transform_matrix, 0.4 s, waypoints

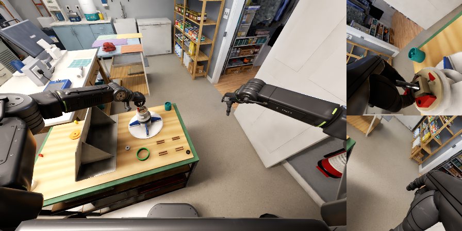R 575 -279 232, 0 0 -100, 100 0 0, 61, tips 13 -11 103, 12 89 104, 6 37 62, -8 34 56, -18 32 50. L 647 199 178, 24 15 -96, -63 78 -3, 1, tips 12 -30 104, 13 -51 105, 6 -37 56, -8 -34 50, -18 -34 46. Base. Head 0 49. Camera 133 -1 668, 66 0 -75, 0 -100 0
right matrix: 0.001 1.000 -0.002 0.575 1.000 -0.001 -0.002 -0.279 -0.002 -0.002 -1.000 0.232; gripper: 0.061; thumb: 0.013 -0.011 0.103; index: 0.012 0.089 0.104; middle: 0.006 0.037 0.062; ring: -0.008 0.034 0.056; little: -0.018 0.032 0.050
left matrix: -0.742 -0.628 0.236 0.647 -0.610 0.778 0.151 0.199 -0.278 -0.032 -0.960 0.178; gripper: 0.001; thumb: 0.012 -0.030 0.104; index: 0.013 -0.051 0.105; middle: 0.006 -0.037 0.056; ring: -0.008 -0.034 0.050; little: -0.018 -0.034 0.046
base: 0.000 0.000 0.000
head: -0.002 0.848

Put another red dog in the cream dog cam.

right ring: -0.008 0.034 0.055; little: -0.018 0.032 0.049
left matrix: -0.742 -0.628 0.236 0.647 -0.610 0.778 0.151 0.197 -0.279 -0.032 -0.960 0.178; gripper: 0.000; thumb: 0.014 -0.034 0.103; index: 0.014 -0.047 0.104; ring: -0.008 -0.035 0.050
head: 0.000 0.848
